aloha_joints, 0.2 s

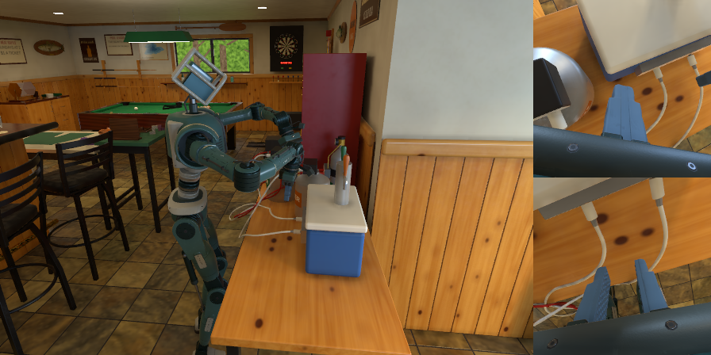R joints 76 60 -76 111 91 -94 74, 405 -252 1040, -9 8 -99, -39 -92 -4, 29. L joints 98 16 -89 96 82 -64 33, 492 -82 1143, 33 -41 -85, -77 -63 0, 0. Torso joints 487. Base. Camera 146 -1487 1605, 13 93 -36, 99 -14 -1
[1.716, 0.279, -1.562, 1.671, 1.425, -1.121, 0.574, 0.00, 1.330, 1.040, -1.327, 1.943, 1.593, -1.646, 1.288, 0.26, 0.487, 0.000, 0.000, 0.000]

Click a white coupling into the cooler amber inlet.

[1.628, 0.181, -1.514, 1.515, 1.475, -0.991, 0.251, 0.00, 1.246, 1.174, -1.361, 2.014, 1.467, -1.548, 1.154, 0.26, 0.486, 0.000, 0.000, 0.000]
